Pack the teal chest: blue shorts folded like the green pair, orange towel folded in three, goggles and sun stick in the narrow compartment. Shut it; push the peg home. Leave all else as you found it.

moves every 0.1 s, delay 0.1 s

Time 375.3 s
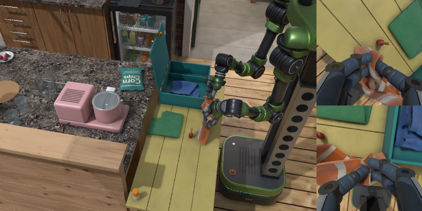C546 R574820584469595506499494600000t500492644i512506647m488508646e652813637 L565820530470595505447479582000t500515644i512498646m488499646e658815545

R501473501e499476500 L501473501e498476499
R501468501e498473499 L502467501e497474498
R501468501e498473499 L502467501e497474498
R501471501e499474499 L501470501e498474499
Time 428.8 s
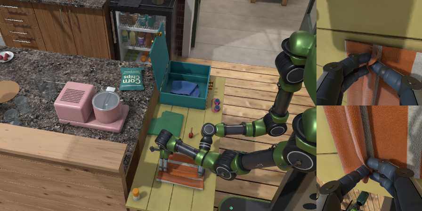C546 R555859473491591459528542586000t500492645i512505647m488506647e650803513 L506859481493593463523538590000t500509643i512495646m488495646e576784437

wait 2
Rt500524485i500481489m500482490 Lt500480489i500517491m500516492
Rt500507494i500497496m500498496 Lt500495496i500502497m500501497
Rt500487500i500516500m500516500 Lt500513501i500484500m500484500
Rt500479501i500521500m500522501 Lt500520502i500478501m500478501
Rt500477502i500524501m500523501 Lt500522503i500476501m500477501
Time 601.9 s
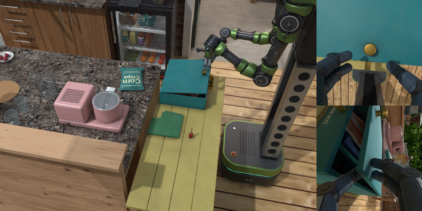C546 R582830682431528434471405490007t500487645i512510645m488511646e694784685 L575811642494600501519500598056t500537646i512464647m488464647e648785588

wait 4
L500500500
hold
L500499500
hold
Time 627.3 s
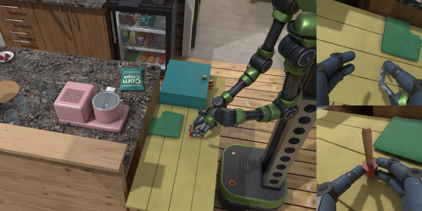C546 R550857544417547470467500594016t500484644i512519647m488516646e651784617 L549813518443581511505490599046t500532645i512469647m488469646e660784524

R504481504
R504483504
R503489502
R502494501
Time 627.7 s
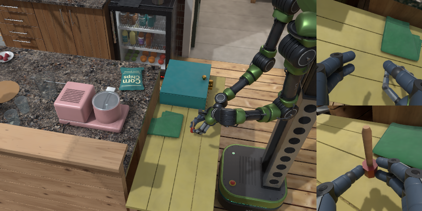C546 R552850545417547470467500594016t500484644i512519647m488516646e656785620 L550813518443581511505490599046t500532645i512469647m488469646e660784524

hold
hold
hold
R507488506503500498500 Lt500495500i500505500m500505500
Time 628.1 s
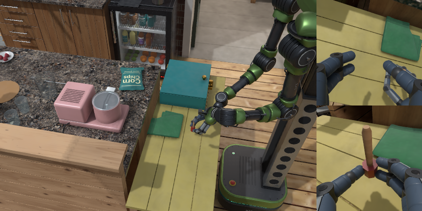C546 R552849545417547471467500594016t500484644i512519647m488516646e657785621 L549813518443581511505490599046t500532645i512469647m488469646e660784524

R514477512505501495500
R518469519508501493500 Lt500495500i500505500
R520467522508502492500t500525487i500475489m500479490 L502499502t500495500i500505500m500505500
R520468525509503492500 Lt500495500i500505500m500504500
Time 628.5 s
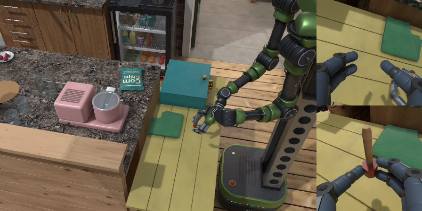C546 R556842549419553474467496594016t500484644i512519647m488516646e663785624 L549813518443581511505490599036t500527645i512474647m488473646e660784524

R520470527509503492500 Lt500496500i500505500m500504500
R519474530510503491500 L501499502t500496500i500505500m500504500
R519478533511503492500 L501499502501501500500t500496500i500505500m500504500
R520483535514503493500 L502500503502502499500t500496500i500505500m500504500
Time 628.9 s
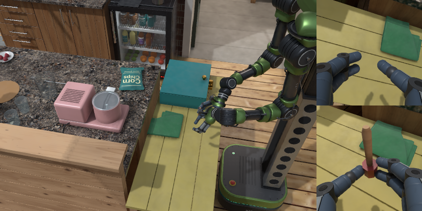C546 R563832559425563483469489594016t500484644i512519647m488516646e671785630 L550813518443581511505490599026t500521645i512480647m488478646e660784524

R521486538517502496500 L503501504504503498500t500496500i500505500m500504500
R521489541519502497500 L504503507505504497500t500496500i500505500m500504500
R521489544520502498500 L504504509506504497500t500496500i500505500m500504500
R521491546521502497500 L505507511506504497500t500496500i500505500m500504500
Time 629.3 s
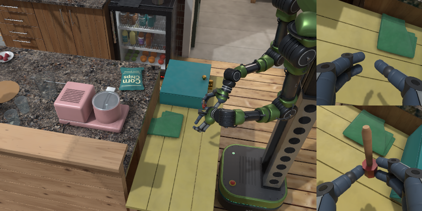C546 R570828572428569498470472591016t500484644i512519647m488516646e678785634 L550814520445582517508485599016t500517645i512485647m488482646e659785523

R522492549522501497500 L506508513506504497500t500496500i500505500m500504500
R522493551522501497500 L507509515506505497500t500496500i500503500m500504500
R521494552522501497500 L507510517506505497500m500504500
R520495552522502497500 L507511518506505497500t500499500i500501500m500501500
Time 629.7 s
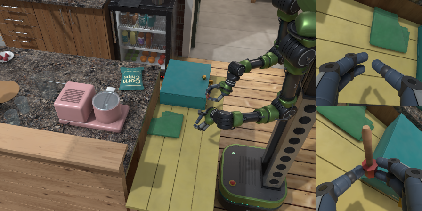C546 R577825590430570516470450581016t500484644i512519647m488516646e685783637 L552817525450582525512478597006t500512645i512490647m488487646e659785523

R519497553522502498500 L507511519506505496500t500496498i500504498m500503499
R519499553522501499500 L507511519507506496500t500499500i500501500m500502500
R519501554522501501500 L507512520508506495500t500497499i500502499m500502499
R519502554522501503500 L507513522509507495500t500495498i500504498m500504498
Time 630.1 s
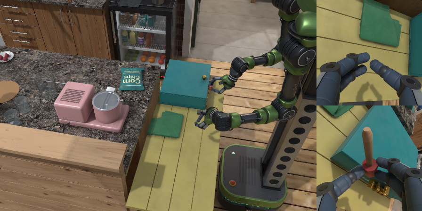C546 R583824609432564535470432566015t500484644i512519647m488515646e692781640 L554821532455582535517470594002t500510645i512492646m488490646e658785523

R519504555521502504500 L507514523509507495500t500501501i500499501m500501501
R519505556521502504500 L508515525510507495500i500498501m500500501
R518506555521501504500 L508516527510507495500
R517507554521501503500 L509517529510507495500
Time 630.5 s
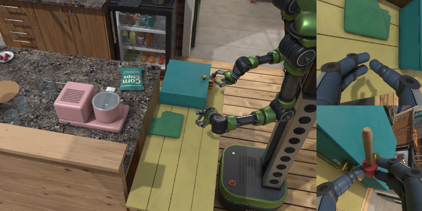C546 R589825629430550551474416548015t500484644i512519647m488515646e702778642 L557826540464580548523458588001t500509645i512492646m488491646e656785521

R516508552521501503500 L508517530509508495500i500499500
R515508549520501504500 L508518531509507495500
R513510545520501504500 L508518532509507495500
R511512542518502505500 L509519533510507495500
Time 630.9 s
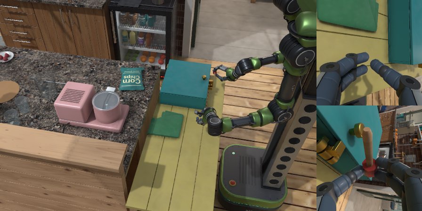C546 R594827647429533562478406526015t500484644i512519647m488515646e711774639 L559832551473576559527447580002t500510645i512491646m488491646e654785520

R509514540516502507500 L509520534510508495500
R509519538513502508500t500525488i500474488m500481491 L510521537511508494500
R509523535511502509500 L511522539511509494500
R507526528510502509500 L511522540511509494500
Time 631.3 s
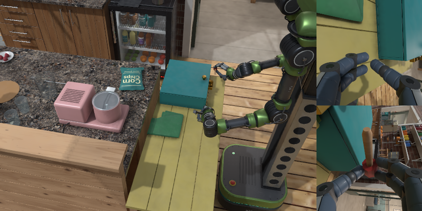C546 R597832662428515568487401508015t500484644i512519647m488515646e714773631 L563839564484569570530436570002t500510646i512491647m488491646e649786519

R505527520509501509500 L510521540511508494500
R501526510506500508500 L510518539509507495500
R498525503504500506500 L509516537508506496500
R494523497502500505500 L509513535507505497500
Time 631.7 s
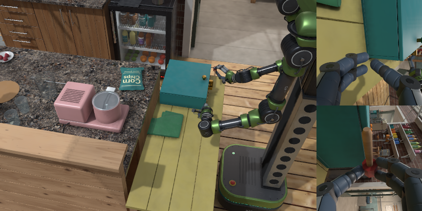C546 R598841668428501570497400498015t500484644i512519647m488515646e710775624 L566846578495561579532426559002t500510646i512491647m488491646e640785519

R493520493501500504500 L509511532506504497500
R494513494 L506507522504503498500
L504503511
hold
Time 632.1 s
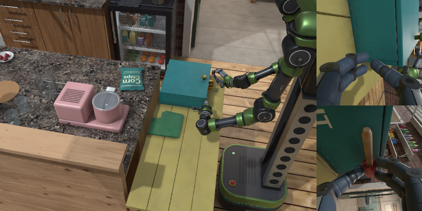C546 R596847667428497570502400497015t500484644i512519647m488515646e704778627 L569850589501556583532421552002t500510646i512491647m488491646e634785521

R501500499
hold
hold
R500500498500501501500 L501500501
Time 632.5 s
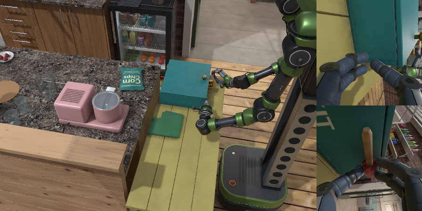C546 R596848666428497570502400497015t500484644i512519647m488515646e704778627 L569850589501555583532421552002t500510646i512491647m488491646e633785521

R500500497 L501500503
R499500495501501501500 L501500504
R499500495501502501500 L501499505
R499500494501502501500 L502499505
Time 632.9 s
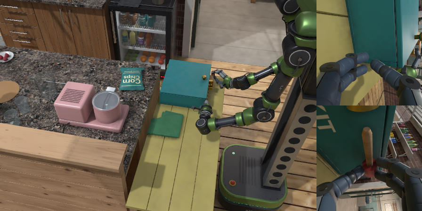C546 R596848665429496570502400496015t500484644i512519647m488515646e703778628 L569850590501556583532421552002t500510646i512491647m488491646e633785521

R499499494501502501500 L502499505
R499499494 L502499504
R499499495501501501500 L502499504
R499500496500501501500
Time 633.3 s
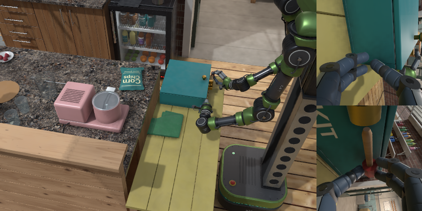C546 R595848663431494572503400495015t500484644i512519647m488515646e701779631 L569850592501556583532421552002t500510646i512491647m488491646e633785521

R500500498
Rt500524489i500473487m500481492
hold
hold
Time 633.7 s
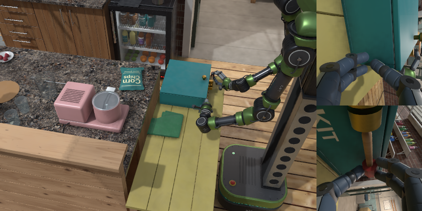C546 R595848663431494572504400495016t500484645i512519647m488515646e700779632 L570850592501556583532421552002t500510646i512491647m488491646e633785521

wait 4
R500500498
R499500496500501500500
R499499494
R499499494
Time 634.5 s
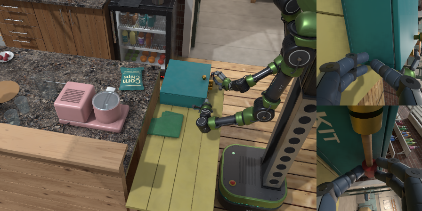C546 R594848662432494573504400495016t500484645i512519647m488515646e700780633 L570850592501556583532421552002t500510646i512491647m488491646e633785521

R499499493
R499499493
R499499493
R499499492
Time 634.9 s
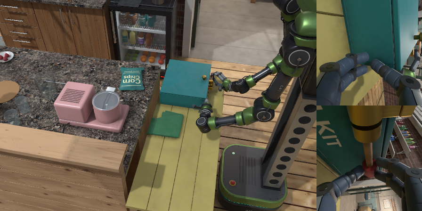C546 R594848660432494573504400495016t500484645i512519647m488515646e698780635 L570850592501556583532421552002t500510646i512491647m488491646e633785521

R499499491
R501499500
hold
hold
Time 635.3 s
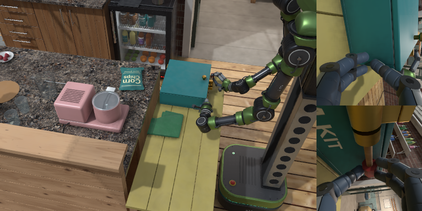C546 R594848660432494573504400496016t500484645i512518647m488515646e698780636 L570850592501556583532421552002t500510646i512491647m488491646e633785521

hold
hold
hold
R501500501
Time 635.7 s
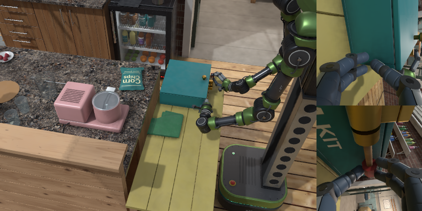C546 R594848660432494573504400495016t500484645i512518647m488515646e698780635 L569850592501555583532421552002t500510646i512491647m488491646e633785521

L501499501
L502499503
L502499504
L502500504
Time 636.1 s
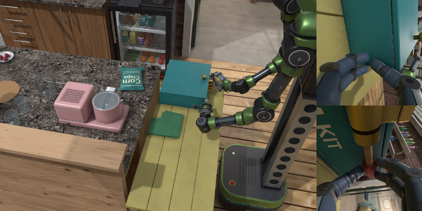C546 R594848660432494573504400495016t500484645i512518647m488515646e698780635 L570849593501555583532421552002t500510646i512491647m488491646e633785521

L501500503
L501500503
L501499504
L502499504
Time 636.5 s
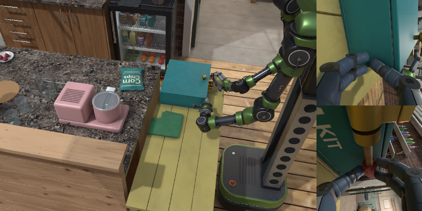C546 R594848660432494573504400495016t500484645i512519647m488515646e698780635 L570850594502555583532421552002t500509645i512491647m488491646e633785522

L501500500t500502501
L501500498t500503501
Lt500504501
hold
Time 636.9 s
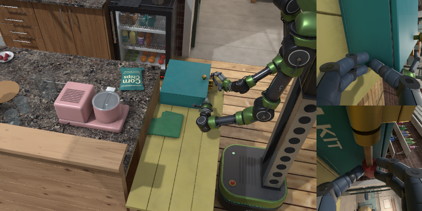C546 R594848660432494573504400496016t500484645i512519647m488515646e698780635 L570850594501555583532421552002t500510645i512491647m488491646e633785522

Lt500503501
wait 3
R500499498
R500499497
R500499496i500473486m500482493
R500500495
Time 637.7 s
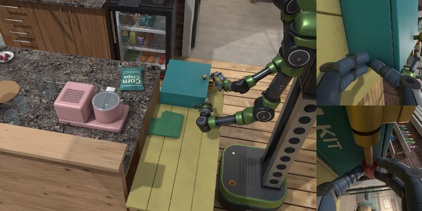C546 R594848660432494573504400495016t500484645i512518647m488515646e698780635 L570850594501556583532421552002t500510645i512491647m488491646e633785522

R499500495
R499499495
R499499495 Lt500504502
R500499494
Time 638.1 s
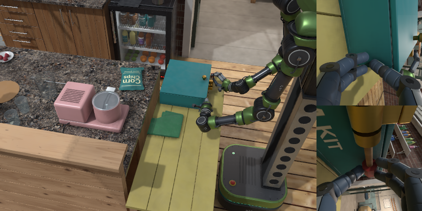C546 R594848659432494573504400496016t500484645i512518647m488515646e697780635 L570849594501555583532421552001t500509645i512491647m488491646e633785522

R499499494 Lt500505502
R499499494 Lt500506503
R499499494 Lt500507503
R499499493 Lt500508503
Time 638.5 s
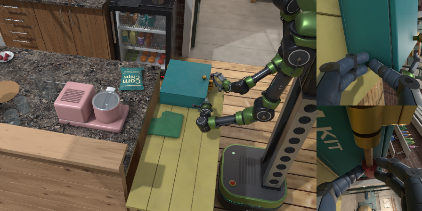C546 R593848658432494573504400496016t500484645i512518647m488515646e697780636 L570849593501555583532421552000t500508644i512491647m488491646e633785521

Lt500509503
R499499494
R499499494 Lt500510504
R499499493 Lt500511504
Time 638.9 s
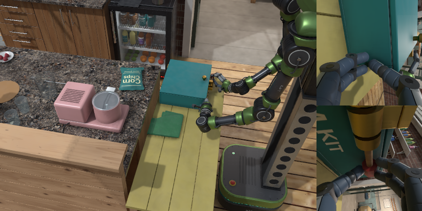C546 R593848657432494573504400496016t500484645i512518647m488515646e696780636 L569849593501555583532421552000t500508644i512491647m488491646e633785521

hold
R499499494 Lt500512504
R499499494
Lt500513504
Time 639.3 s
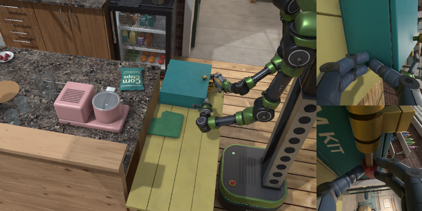C546 R593848656432494573504400495016t500484645i512518647m488515646e696780637 L569849593501556583532421552000t500508644i512491647m488491646e633785521

hold
Lt500514504
hold
Lt500514505
Lt500514505
R499499496 Lt500515505
R499499495 L502500504
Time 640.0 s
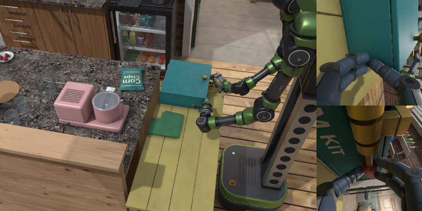C546 R593848656432494573504400495016t500484645i512518647m488515646e696780637 L570850593501556583532421552001t500509645i512491647m488491646e633785521

R499499494
R499499494
R498499494 Lt500515504
R498499494
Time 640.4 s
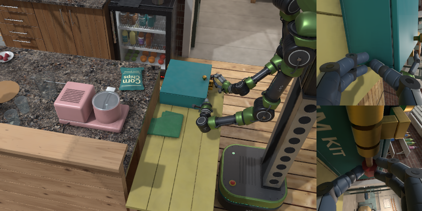C546 R593848655432494573504400495016t500484645i512518647m488515646e695781638 L570850593501556583532421552002t500509645i512491647m488491646e633785521

R498499494 L502499504t500516505
R498499494
R498499494
R498499493 L502499504t500516505
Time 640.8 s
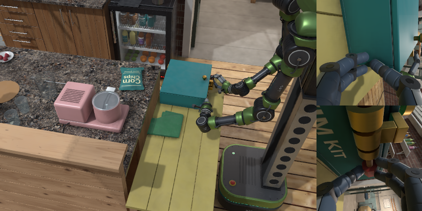C546 R593848654432494573504400495015t500484645i512518647m488515646e695781638 L570850593501556583532421552002t500510645i512491647m488491646e633785521

hold
R499499494
R499499494 L502499504t500517504
R498499493
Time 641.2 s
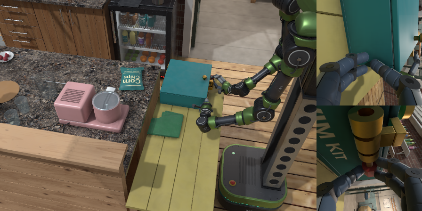C546 R593848653432494573504400495015t500484645i512518647m488515646e694781639 L570850593501556583532421552002t500510645i512491647m488491646e633785521

L502499505
R498499494 Lt500517505
R498499494
R498499493 Lt500518505
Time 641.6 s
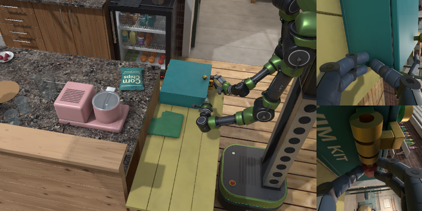C546 R592848652432494573504400495015t500484645i512518647m488515646e693781639 L570850593501556583532421552002t500510645i512491647m488491646e633785521

R498499493
R498499493t500524489i500472485
R498499493
Lt500519505
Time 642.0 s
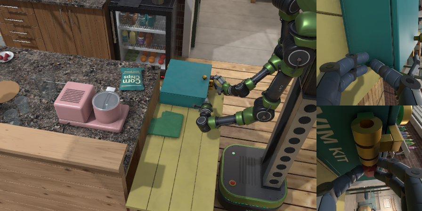C546 R592848651432494573504400495015t500484645i512518647m488514646e692781639 L570850593501556583532421552002t500510645i512491647m488491646e633785521

R498499494 L502499505
hold
hold
Lt500520506
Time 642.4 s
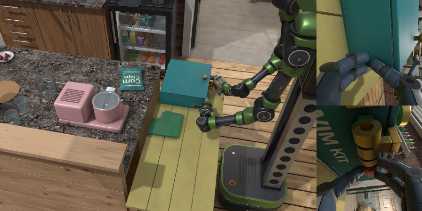C546 R592848651432494574504400495015t500484645i512518647m488514646e692781639 L570850593501556583532421553002t500510645i512491647m488491646e633785521

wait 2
R498499495
hold
R498499494 Lt500521505
R498499494
R497499493
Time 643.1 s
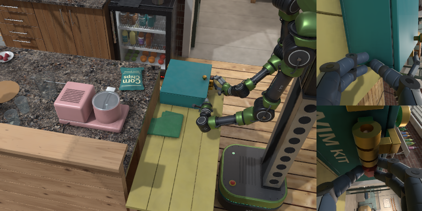C546 R592848650432494574504400495015t500484645i512518647m488514646e692781640 L570850593501556583532421553002t500510645i512491647m488491646e633785521

R497499493
Lt500522505
R497499493
hold
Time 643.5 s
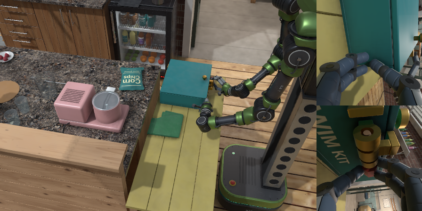C546 R592848650433494574504400495015t500484645i512518647m488514646e691781640 L570850593501556583532421553002t500510645i512491647m488491646e633785521

R497499493
R497498493
R497498493 Lt500523506
R497499493
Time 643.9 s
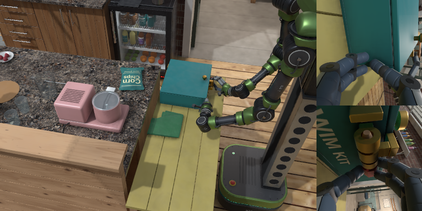C546 R592848649433494574504400495016t500484645i512518647m488514646e691782640 L570850593501556583532421553002t500510645i512491647m488491646e633785521

R497499493 L502499506
R497499493
R497499493
R497499493 Lt500524505
